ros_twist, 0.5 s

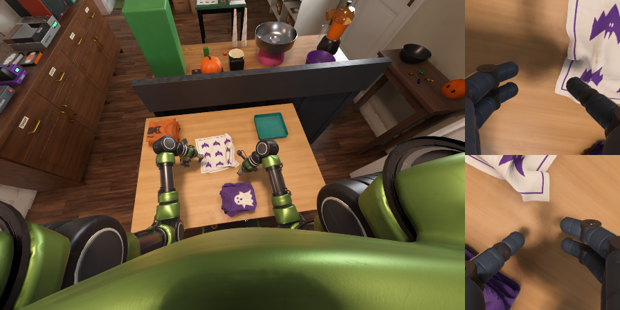R 397 -118 66, 28 13 -95, 64 -76 9, 36, tips 0 -27 145, 12 26 147, -12 26 147. L 465 156 67, 2 0 -100, 10 -100 1, 48, tips 0 33 146, 12 -32 147, -12 -32 147. Base. Camera 94 -9 862, 43 -6 -90, -15 -99 0

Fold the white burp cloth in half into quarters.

right_twist: {linear: {x: 0.024, y: -0.029, z: 0.060}, angular: {x: 0.11, y: 0.22, z: -0.63}}
right_gripper: {position: 0.042}
right_thumb: {thumb_x: 0.000, thumb_y: -0.005, thumb_z: 0.000}
right_index: {index_x: 0.000, index_y: 0.004, index_z: 0.000}
right_middle: {middle_x: 0.000, middle_y: 0.004, middle_z: 0.000}
left_twist: {linear: {x: 0.085, y: 0.028, z: 0.060}, angular: {x: 0.00, y: 0.02, z: -0.06}}
left_gripper: {position: 0.046}
left_thumb: {thumb_x: 0.000, thumb_y: -0.002, thumb_z: 0.000}
left_index: {index_x: 0.000, index_y: 0.002, index_z: 0.000}
left_middle: {middle_x: 0.000, middle_y: 0.000, middle_z: 0.000}
cmd_vel: {linear: {x: 0.000, y: 0.000}, angular: {z: 0.000}}
